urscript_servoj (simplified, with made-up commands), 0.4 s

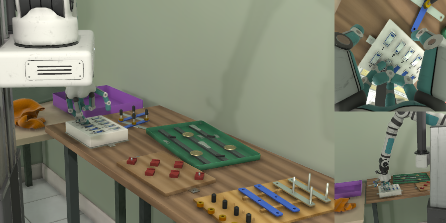R joints -88 58 101 138 -18 26, 131 538 63, 21 13 -97, 23 -97 -8, 72, tips 0 -92 140, 76 -25 143, -12 -17 94, -11 16 147, -18 -6 147. Torso joints 866. Camera 193 -1296 634, 11 95 -29, 99 -11 1
servoj([-1.5353, 1.0115, 1.7575, 2.3998, -0.3113, 0.4486])
rq_move(139)
set_thumb([0.000, -0.092, 0.140])
set_index([0.076, -0.025, 0.143])
set_middle([-0.012, -0.017, 0.094])
set_ring([-0.011, 0.016, 0.147])
set_little([-0.018, -0.006, 0.147])
set_torso([0.866])

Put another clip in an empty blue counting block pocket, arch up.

servoj([-1.4709, 0.9255, 1.9011, 2.1161, -0.2086, 0.5274])
rq_move(125)
set_thumb([0.000, -0.105, 0.136])
set_index([0.092, -0.029, 0.139])
set_ring([-0.012, 0.017, 0.147])
set_little([-0.019, -0.007, 0.147])
